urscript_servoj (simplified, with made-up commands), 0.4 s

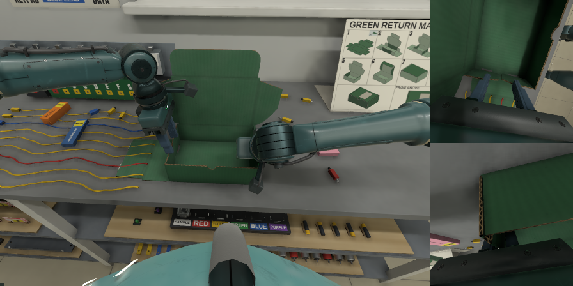R joints 92 31 -110 118 -137 74 -82, 482 -80 34, 61 3 -79, -4 100 0, 15. L joints 97 41 -101 100 99 -76 148, 468 142 76, 0 -15 -99, -100 0 0, 48. Torso joints 253. Base. Head 3 46. Camera 108 4 442, 70 4 -71, 6 -100 0
right: servoj([1.5989, 0.5339, -1.9135, 2.0557, -2.3948, 1.2881, -1.4343])
right: rq_move(221)
left: servoj([1.7016, 0.7084, -1.7667, 1.7418, 1.7306, -1.3201, 2.5789])
left: rq_move(143)
set_torso([0.253])
set_base([0.000, 0.000, 0.0000])
set_head([0.0596, 0.7958])

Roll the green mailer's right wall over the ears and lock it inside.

right: servoj([1.6086, 0.5327, -1.9090, 2.0528, -2.3807, 1.3010, -1.4401])
right: rq_move(229)
left: servoj([1.6753, 0.7044, -1.7879, 1.7422, 1.7076, -1.2986, 2.5817])
left: rq_move(140)
set_torso([0.251])
set_base([0.000, 0.000, 0.0001])
